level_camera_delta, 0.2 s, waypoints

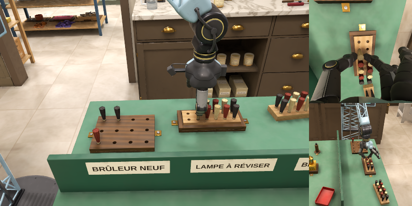R 128 486 649, 1 100 9, 9 -9 99, 15, tips 0 -21 176, 30 111 167, 0 18 178, -30 110 168. Base. Camera 574, -2 59 81, 100 4 0

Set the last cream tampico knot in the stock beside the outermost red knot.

R500500500500500500486t500503499i500501500m500498500r500500500
